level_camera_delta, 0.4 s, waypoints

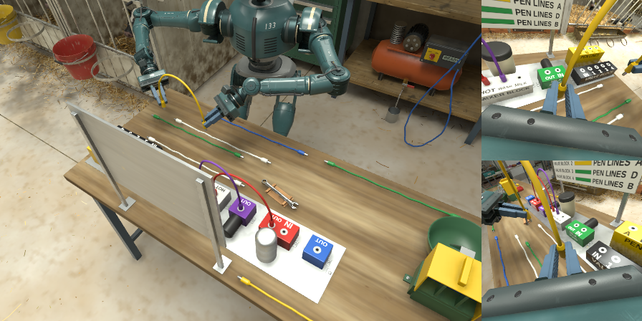R -359 861 1053, 38 41 -82, -91 0 -42, 14. L -180 870 932, -82 43 -37, -41 1 91, 14. Base. Camera 1889, -5 76 65, 100 6 0

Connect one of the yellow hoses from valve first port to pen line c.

R501500500500500500486 L501500499500500500486 B488436511
